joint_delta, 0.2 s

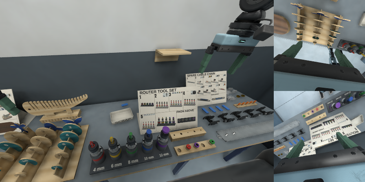R joints -5 132 28 95 132 -92 33, 385 -389 462, 4 3 -100, 18 98 4, 110. L joints -13 124 24 99 121 -84 21, 402 436 355, 0 0 -100, 0 -100 0, 110. Torso joints 513. Base. Head -10 35. Camera 104 -16 605, 80 -15 -58, -18 -98 0

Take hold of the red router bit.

R571447451555482509569500 L500500500501500500501500 B500500500
